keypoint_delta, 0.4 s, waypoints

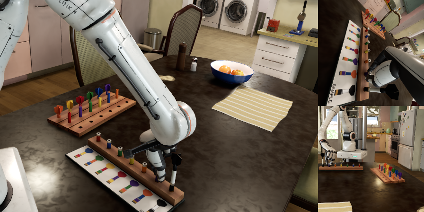R 62 595 745, 24 97 9, -36 0 93, 2, tips 22 48 177, 23 77 179, 9 64 89, -14 61 79, -31 60 72. Camera 659, 5 45 89, 99 -11 0

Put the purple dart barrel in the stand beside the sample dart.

R500500500501499495498499503t500498500i500501500m500500500r500500500l501499501
